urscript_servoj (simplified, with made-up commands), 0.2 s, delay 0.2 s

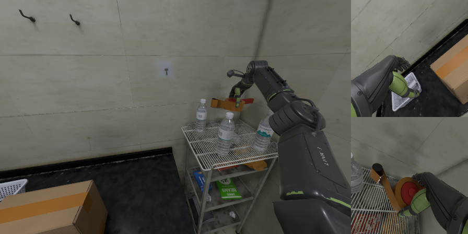R joints 119 58 -91 32 75 -77 5, 531 -667 1245, 3 1 -100, 83 -55 2, 96, tips 16 -8 123, 20 109 122, 4 108 125, -13 103 122, -28 103 103. L joints 55 65 -15 75 87 -78 -28, 543 476 1158, 24 -12 -96, -87 41 -27, 75, tips 15 -2 124, 21 -92 125, 4 -91 126, -12 -92 121, -27 -91 108. Torso joints 467. Base. Head -28 26. Camera 106 -45 1468, 79 -42 -43, -47 -88 0
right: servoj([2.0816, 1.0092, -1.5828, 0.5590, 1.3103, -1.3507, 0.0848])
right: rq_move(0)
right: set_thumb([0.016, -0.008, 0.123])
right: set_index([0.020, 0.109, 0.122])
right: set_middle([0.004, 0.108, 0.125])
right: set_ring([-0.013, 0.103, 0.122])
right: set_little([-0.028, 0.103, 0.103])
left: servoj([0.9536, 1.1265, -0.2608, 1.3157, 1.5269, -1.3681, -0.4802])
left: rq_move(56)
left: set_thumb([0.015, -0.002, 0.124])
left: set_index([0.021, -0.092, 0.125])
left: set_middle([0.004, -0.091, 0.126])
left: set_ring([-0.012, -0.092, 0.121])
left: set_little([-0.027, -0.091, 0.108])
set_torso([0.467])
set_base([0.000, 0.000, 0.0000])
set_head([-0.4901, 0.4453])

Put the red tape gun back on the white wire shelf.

right: servoj([1.9494, 1.0750, -1.6533, 0.6389, 1.4090, -1.1969, 0.1361])
right: rq_move(24)
right: set_thumb([0.014, 0.035, 0.123])
right: set_index([0.019, 0.086, 0.127])
right: set_middle([0.005, 0.089, 0.126])
right: set_ring([-0.012, 0.096, 0.123])
left: rq_move(55)
left: set_index([0.021, -0.092, 0.126])
left: set_little([-0.028, -0.093, 0.108])
set_base([0.000, 0.000, -0.0003])
